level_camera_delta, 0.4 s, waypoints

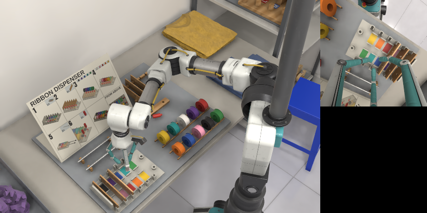R -146 1350 892, 0 100 0, -69 0 -72, 34, tips 0 -20 199, 21 12 200, -22 12 199. Base. Camera 1449, 0 75 66, 100 0 0

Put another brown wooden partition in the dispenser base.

R557495656500500499496t500499500i497498500m503498500 B500500500
